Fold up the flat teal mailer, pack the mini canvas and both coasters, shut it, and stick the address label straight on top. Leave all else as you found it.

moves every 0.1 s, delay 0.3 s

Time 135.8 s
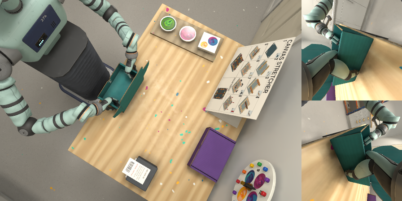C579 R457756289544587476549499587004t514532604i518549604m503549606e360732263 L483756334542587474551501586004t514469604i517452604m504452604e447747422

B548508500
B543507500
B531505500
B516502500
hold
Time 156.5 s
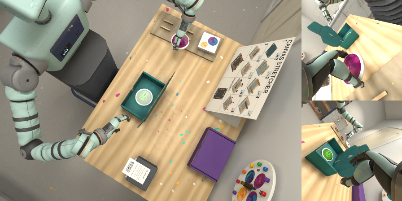C579 R473715264541591504560469574050t513508604i518571605m503571605e378713238 L541733374511599503540493591081t511499606i518397596m503397598e498715438

L466498456500495501500e503509475
L467498456499495500500e502508473
L468498456499495500500e502507470
L469500457499495500500e501507467
L470501458499495500500e500507466
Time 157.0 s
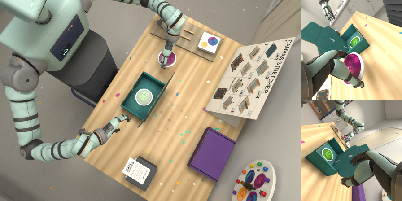C579 R473715264541591504560469574050t513508604i518571605m503571605e378713238 L523733349511599504531493595081t511499606i518397596m503397598e499721428

L471501458499495501500e498506464
L472502458499496500500e496505462
L472502458500496500500e494504462
L472504460500495500500e492504463
L476511466499496500500e488508470
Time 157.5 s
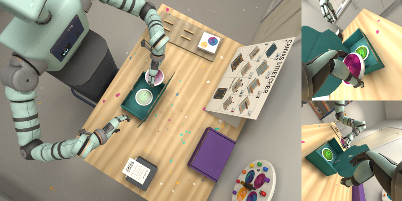C579 R473715264541591504560469574050t513508604i518571605m503571605e378713238 L507734325510599505521493597081t511499606i518397596m503397598e499724410

L482519475499497500500e485513480
L491526488
L497531498
L500529502
L500525502
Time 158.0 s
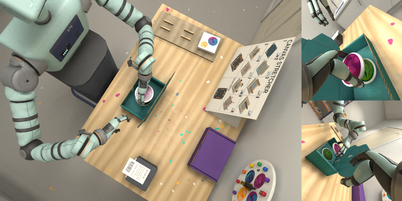C579 R473715263541591505560469574050t513508604i518571605m503571605e378713238 L495741307510599505514493599081t511499606i518397596m503397598e494728393

L499519501
L499513501
L500506501
hold
hold
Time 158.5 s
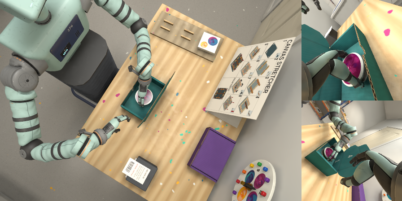C579 R473715264541591504560469574050t513508604i518571605m503571605e378713238 L494755307510599505515494599081t511499606i518397596m503397598e488735395

hold
hold
hold
L500498502
hold
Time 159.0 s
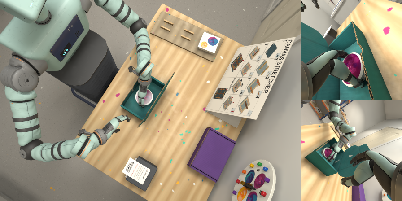C579 R473715264541591505560469574050t513508604i518571605m503571605e378713238 L495756307510599505515494599081t511499606i518397596m503397598e487736395

hold
L500498501
hold
Lt499493501i500503502m500503501
Lt500498500i500501500m500501500
Lt500501500i500500499m500499500
Li500499499m500499499
Lt500502499i500498498m500498498
Lt498502499i500497498m500497497
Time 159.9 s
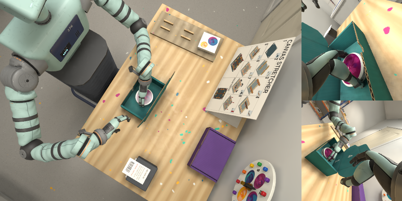C579 R473715264541591505560469574050t513508604i518571605m503571605e378713238 L495756307510599505515494599081t511499605i518397596m503396598e488736396

Lt500506498i500495496m500495496
Lt501517493
Lt501520491i499500500m500500499
Lt501518492i499502502m500502501
Lt501511494i500503502m500503501
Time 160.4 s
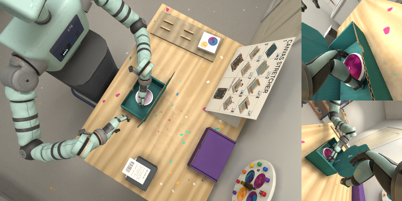C579 R473715264541591504560469574050t513508604i518571605m503571605e378713238 L495756307510599505515494599081t510503604i518393593m503393595e488736396

Lt501506496i500502501
hold
L499497501
L499494501
L500479502t500501500
L500464502e512487492
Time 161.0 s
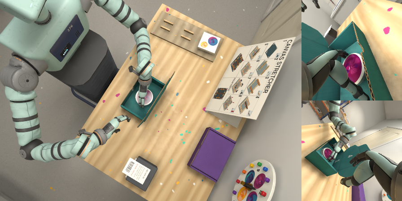C579 R473715264541591505560469574050t513508604i518571605m503571605e378713238 L495756307510599505515494599081t512526594i518394594m503394594e488736396

L501456503500499500500e515482491
L504457508500497500500e518479496
L516469525500490500500e516486516
L527484543500482500500e511494535
L532492552500479500500e507498544
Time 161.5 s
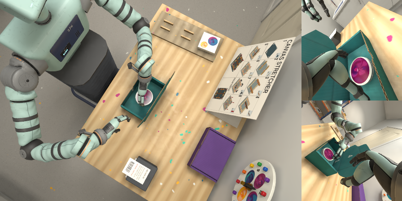C579 R473715264541591505560469574050t513508604i518571605m503571605e378713238 L495743307510599505514494599081t512527593i518394593m503394594e492730393

L533495554500478500500e504497546
L533496553501478500500e501496545
L534496553501478500500e498494544
L535497552501478500500e496494542
L537497550501478500500e495494537
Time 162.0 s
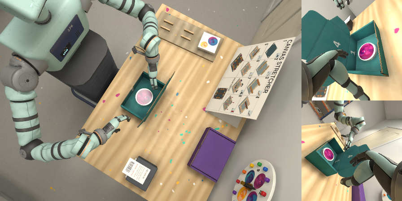C579 R473715264541591505560469574050t513508604i518571605m503571605e378713238 L509734329508599507483495598081t512527593i518394593m503394594e498726411

L543499544501479500500e496494526
L550501536500481500500e498495515
L555502529500482499500e502495504
L556503525501483499500e505495497
L557504524501483499500e507494492
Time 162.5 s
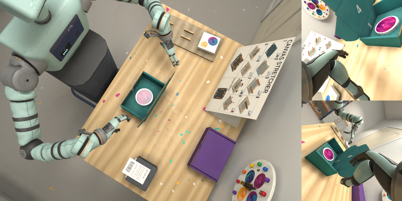C579 R473715264541591504560469574050t513508604i518571605m503571605e378713238 L529732355504599510445494583081t512527593i518394593m503394594e496723432

L557504524500483499500e509493488
L557504524500483499500
L556505524501484499500
L550510521501485499500
L541517517501487499500
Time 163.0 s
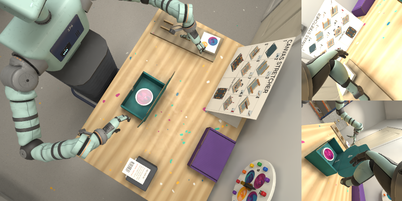C579 R473715264541591504560469574050t513508604i518571605m503571605e378713238 L560734369500599510421494561081t512527593i518394593m503394594e499719431

L524525510501492498500
L509529504
L501520502
L499506501
hold
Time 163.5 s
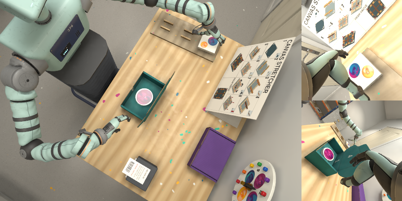C579 R473715264541591504560469574050t513508604i518571605m503571605e378713238 L584740379497599510409493541081t512527593i518394593m503394594e504714423

hold
hold
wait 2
L498499500
hold
hold
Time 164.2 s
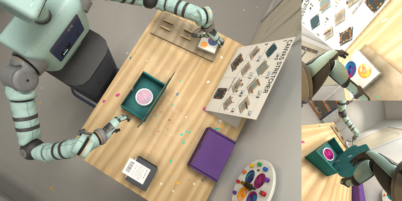C579 R473715264541591504560469574050t513508604i518571605m503571605e378713238 L585747379498599511409494540081t512527593i518394593m503394594e503716423

hold
L500504502499500501500t500495503i500505504m500505504
L500510503t500497501i500502501m500501500
L500510502t500498500i500502501m500502501
L499508501t500499501i500502501
L499503500t500496503i500505503m500503502
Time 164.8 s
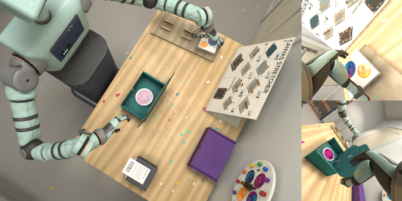C579 R473715264541591504560469574050t513508604i518571605m503571605e378713238 L585749379498599510409494540081t512527594i518395594m503395595e503716423

Lt500491505i500508504m500505502
Lt501490505i500508504m500505502
Lt501490504i500507503m500505502
Lt501505499i500506503
Lt502503500
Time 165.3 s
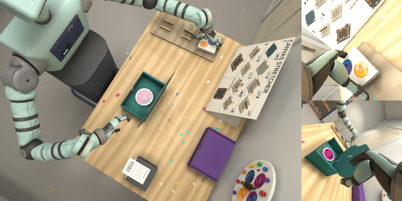C579 R473715264541591504560469574050t513508604i518571605m503571605e378713238 L585752380497599510409494540081t512521597i518402598m503399597e502718422

Lt505502500
Lt509498501i500502500
Lt501498501i500501500
Lt489497501
Lt485497500i501500500
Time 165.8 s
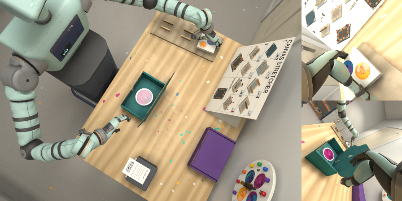C579 R473715264541591504560469574050t513508604i518571605m503571605e378713238 L585752379498599510409494540081t515521599i518407601m503403599e502718422

hold
hold
hold
hold
L498499501500501500500t499500500
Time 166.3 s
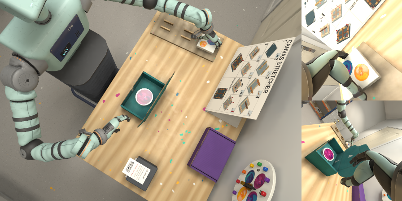C579 R473715264541591504560469574050t513508604i518571605m503571605e378713238 L585752379497599510409494540081t506520598i518406600m503404599e502718422

L497499502500502500500t500501500i500501500
L495498502500504500500t501501499i500499499m500499499
L495498503500505500500t501502499i500498499m500498499
Lt501503498i500497498m500497498
L498498501t500503498
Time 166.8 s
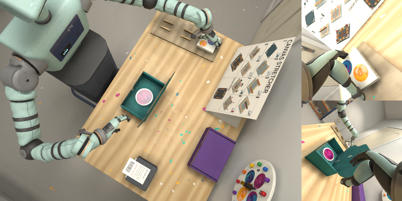C579 R473715264541591504560469574050t513508604i518571605m503571605e378713238 L585753380498599510409494542081t504519598i519406600m503404599e502718423

Lt502503498i500497499m500499500
Lt503502498i499497499m500499501
Lt506501500i499498500m500499501
Lt505499500i499499500m500499500
Lt502500501i500499500m500499500
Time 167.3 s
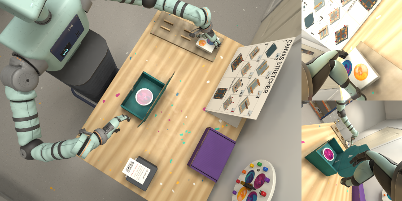C579 R473715264541591504560469574050t513508604i518571605m503571605e378713238 L584752380498599510411493546081t506523596i519402597m503401598e501718424

Lt503495504
Lt503490506
Lt503491505
Lt499485505
Lt497483505
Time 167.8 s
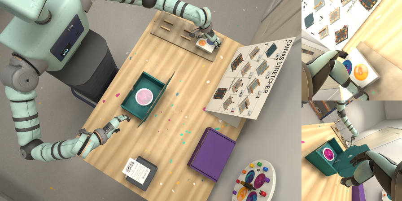C579 R473715264541591504560469574050t513508604i518571605m503571605e378713238 L584752380498599510411493545081t512521598i518399597m503399598e501718424

Lt497483505
Lt501485504
Lt502484504
Lt501483504
Lt499484503
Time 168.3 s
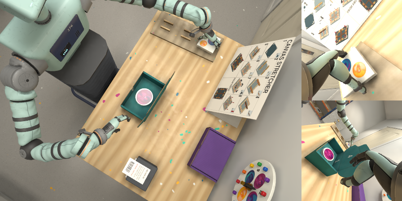C579 R473715264541591504560469574050t513508604i518571605m503571605e378713238 L583752380498599510411493545081t510510603i518397595m503397598e501718424

Li500505503m500504501
hold
hold
L499497501
L499492501
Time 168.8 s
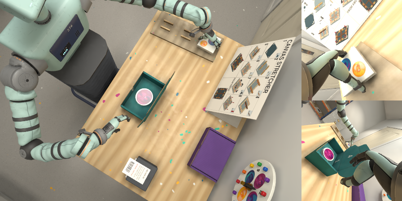C579 R473715264541591504560469574050t513508604i518571605m503571605e378713238 L583752380498599510411493545081t510507604i518395594m503395597e502718424

L500481501
L499471500
L498468500
L499470500
L499481500
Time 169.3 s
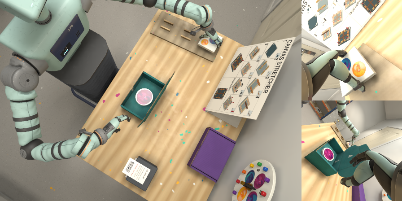C579 R473715264541591504560469574050t513508604i518571605m503571605e378713238 L584747380498599510411493545081t510506604i519395594m503395596e502717425

hold
hold
hold
L483494493500506500500
L467490485500512500500
L460488482500514500500
